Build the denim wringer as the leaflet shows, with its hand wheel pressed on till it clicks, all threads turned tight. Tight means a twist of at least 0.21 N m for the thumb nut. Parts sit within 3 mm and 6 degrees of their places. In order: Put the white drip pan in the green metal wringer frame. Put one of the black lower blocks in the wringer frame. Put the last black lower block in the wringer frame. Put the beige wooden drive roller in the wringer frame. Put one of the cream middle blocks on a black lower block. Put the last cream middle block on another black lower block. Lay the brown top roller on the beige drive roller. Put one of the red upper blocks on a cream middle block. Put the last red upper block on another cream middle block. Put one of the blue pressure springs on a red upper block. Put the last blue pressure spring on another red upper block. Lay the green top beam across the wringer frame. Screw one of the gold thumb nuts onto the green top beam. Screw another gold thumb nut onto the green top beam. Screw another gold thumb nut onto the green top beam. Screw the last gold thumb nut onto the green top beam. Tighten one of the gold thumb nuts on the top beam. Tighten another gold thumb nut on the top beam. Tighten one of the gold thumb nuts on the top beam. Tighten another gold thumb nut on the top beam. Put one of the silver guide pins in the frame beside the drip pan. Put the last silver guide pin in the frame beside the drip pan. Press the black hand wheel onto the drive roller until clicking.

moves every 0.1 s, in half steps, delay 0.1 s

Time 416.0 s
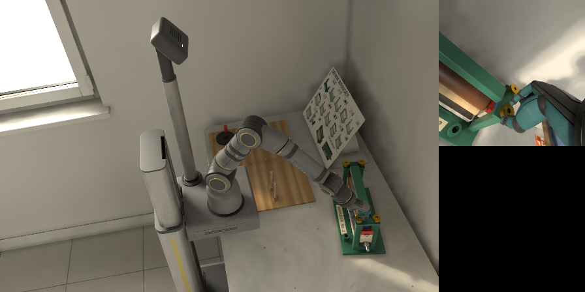C543 R579839502500600500597500477009t510524604i513555605m506537554e492752532

R500496498498534500500
R498496496498528500500t512540477i508460474m500501499
R498496496498522500500
R498496496500516500500
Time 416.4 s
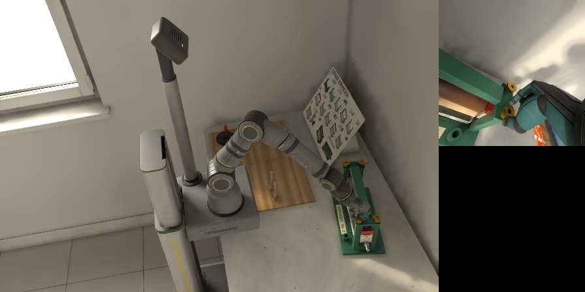C543 R579839502500600500592500462009t507524604i514555605m506537554e493752539

R498496496500512502500
R498496496500512502500t515540477
R498496496500512502500
hold
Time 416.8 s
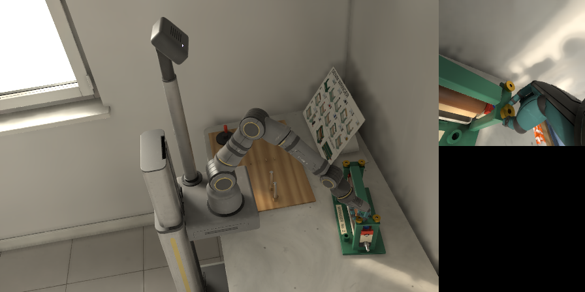C543 R579839502500600500588500453009t507524604i514555605m506538553e494753542

hold
Rt516540476
hold
R500498500500500500500
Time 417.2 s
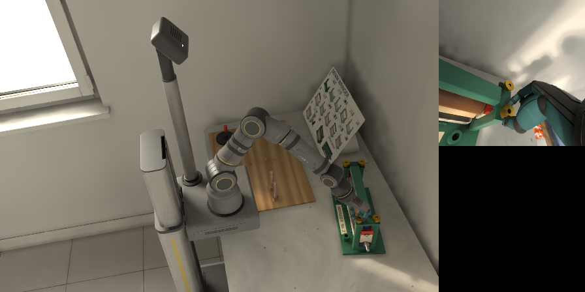C543 R579839502500600500587500450010t508524604i514555605m506538553e495753544

R500498500
hold
hold
hold
R498498500500508500500t515541476i508461475
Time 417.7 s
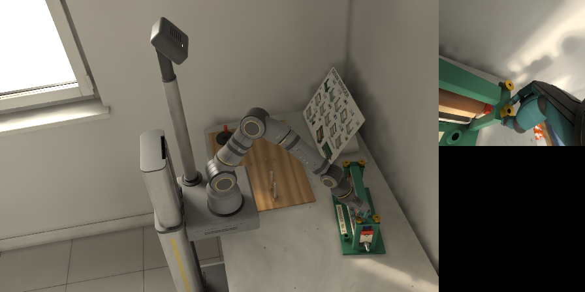C543 R579839502500600500587500451010t509524604i514555605m506538553e495753544

R498496498500514500500
R498496498500518500500
R498496498500520500500
R498496498500522500500
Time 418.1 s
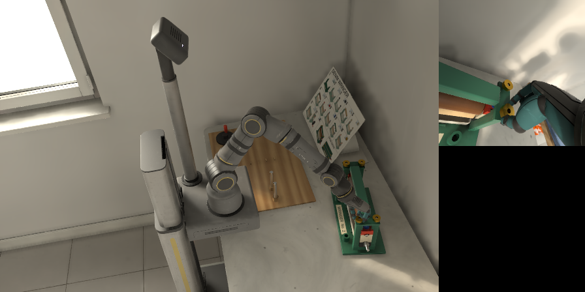C543 R579839502500600500584500446010t510524604i514555605m506538553e495753546

R498496500498522500500t515541475
R500498500500498500500
hold
hold
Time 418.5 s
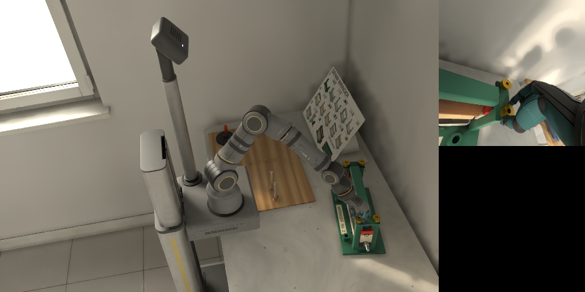C543 R579839502500600500580500440010t511524604i514555605m506538553e497755550

hold
R500498500500500500500
hold
R498498500500506500500
R498496500498512500500
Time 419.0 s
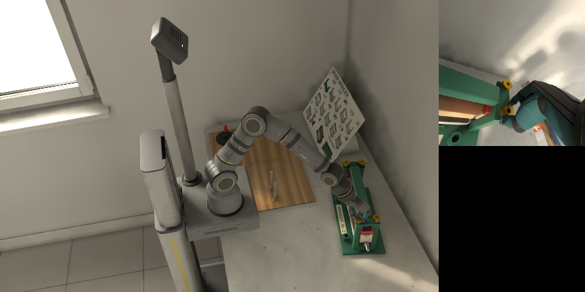C543 R579839502500600500583500444010t512523604i513555605m506538553e496754547

R498496500498516500500
R498496500498516500500
R498496500500512500500
R500498500500496500500
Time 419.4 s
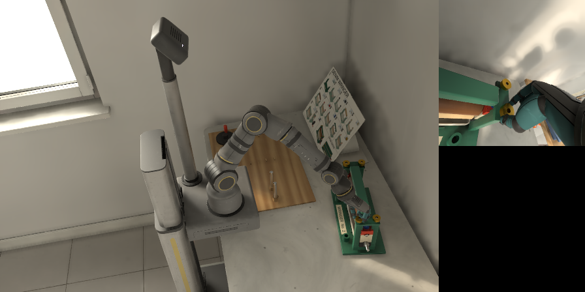C543 R579839502501600499579499439010t512524604i513555605m506538553e497755550

hold
hold
hold
hold
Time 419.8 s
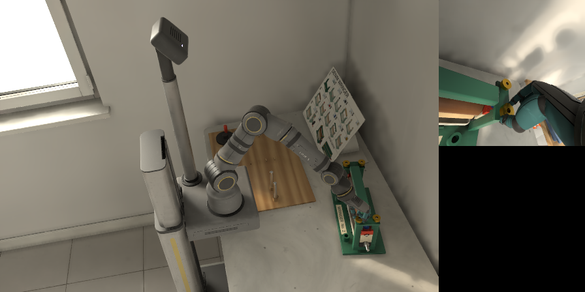C543 R579839502501600499581499441010t513524604i513555605m506538553e496754549

Rt508523491i503478491
R500496500t500499500i500499500
R498494500i501501500
R498492500t501499500i501501500
R498490500t501499500i501501500
R500486498t500498500i500501500
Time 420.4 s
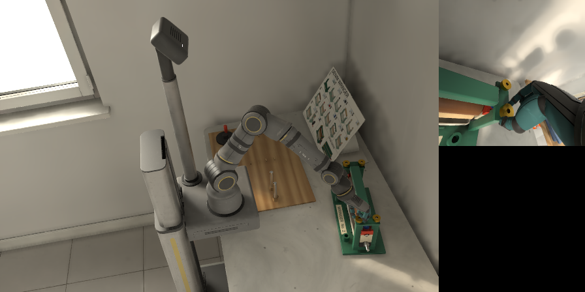C543 R579839502501600499581499441014t512521604i513558606m506538553e496754549

R500474498t500492500i500507500m500499504
R500464498500498500500t500490500i499512499m500498506
R502464500500492500500t500492500i499509499m500498506
R506470502500482500500t500496500i500502500m499500505
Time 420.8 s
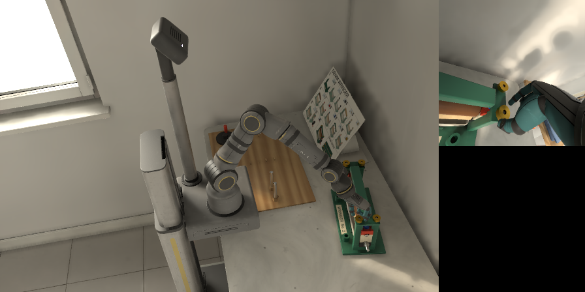C543 R579836502501600500580499441023t513515604i513564606m506537556e495753549

R512478504500470500500t500499500m499501504
R520482505500458500500i500498500
R526484505500450500500m500500502
R530488505500446500500
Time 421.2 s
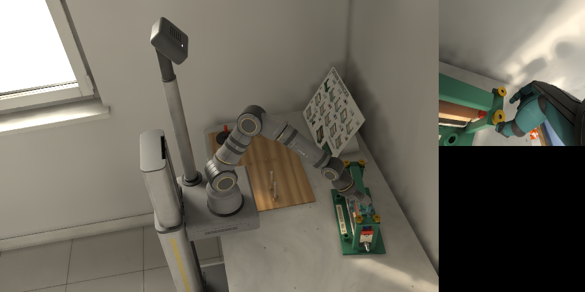C543 R580831503501600499588499452028t512511604i513567606m505537561e492751545

R534490503502444500500
R536494501502442500500
R538498499502436500500
R540504497500428500500
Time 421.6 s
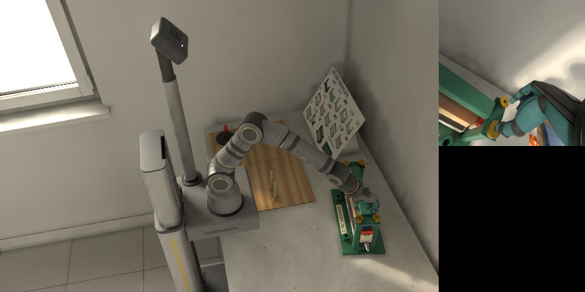C543 R585830503500600500598500480027t512512604i513566605m505536562e493752535

R540508495500420500500
R538512491500412500500
R530516491502410498500
R520518491502412498500
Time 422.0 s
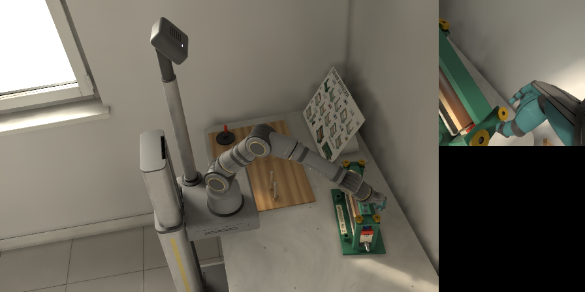C543 R592831503499600500598501522027t512512604i513566605m505536562e500759525

R510518492502426498500
R502516496500444500500
R500510498500466500500
hold
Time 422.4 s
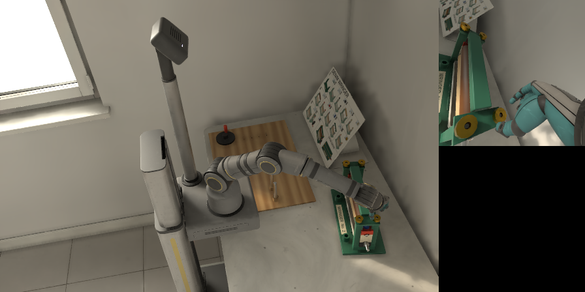C543 R594834502500600500579500561027t512512604i513566605m505536562e507770516

hold
hold
hold
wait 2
R500500502
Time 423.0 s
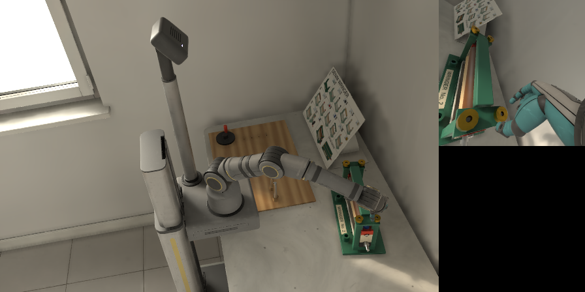C543 R594834501500600500574500567027t512512604i513566605m505536562e508772515

hold
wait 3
R500510500t500505500i500495500
R500518500
R500526500t500505500i500495500
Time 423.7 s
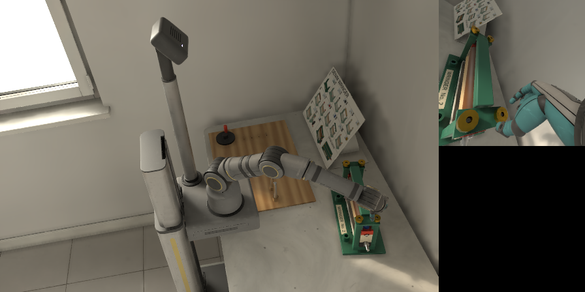C543 R594835502500600500574500567026t512512604i513566605m505536562e508772515

R500526498t500504500i500495500
R500520498t500504500i500495500
Rt500504500i500495500
Rt500504500i500495500
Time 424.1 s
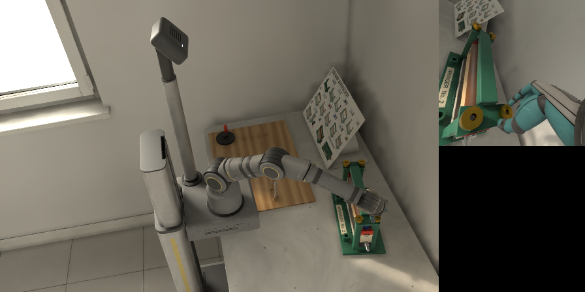C543 R594839502500600500574500567017t513518605i513559605m505536562e508773514

Rt500504500i500499500
Rt501508498i501491498
Rt502524492i504476491m500500498
Rt504537482i507463480m500500497
Rt505540479i507461476
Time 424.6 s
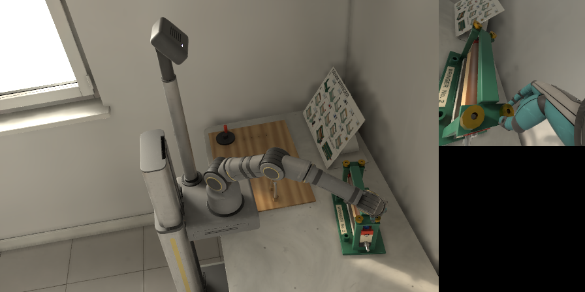C543 R594839502500600500574500567011t513522604i514556605m505536561e508773514

Rt504537481i506464479m500500497
R502498496500502500500t504539478i507462476
R502498496500512500500t504539478m500500497
R502498496500522500500
